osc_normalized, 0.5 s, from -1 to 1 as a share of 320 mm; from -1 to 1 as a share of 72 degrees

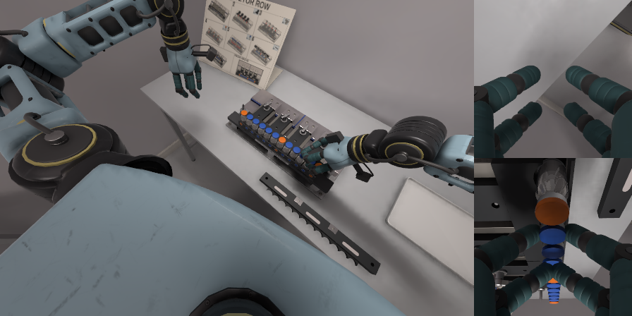R 397 -41 128, 9 46 -88, -98 21 1, 15, tips 19 -16 130, 19 16 131, -19 5 127, -19 -6 127. L 387 369 195, 0 0 -100, -89 -46 0, 20, tips 19 18 131, 19 -18 131, -19 -18 131, -19 18 131. Base. Camera 106 33 549, 38 23 -90, 52 -86 0

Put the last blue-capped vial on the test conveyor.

[0.000, 0.000, 0.000, 0.000, 0.000, 0.000, 0.54, 0.000, -0.059, 0.015, 0.000, 0.087, 0.032, 0.000, 0.055, 0.020, 0.000, -0.051, 0.017, 0.000, 0.000, 0.000, 0.000, 0.000, 0.000, 0.65, 0.000, 0.000, 0.000, 0.000, 0.000, 0.000, 0.000, 0.000, 0.000, 0.000, 0.000, 0.000, 0.000, 0.000, 0.000]
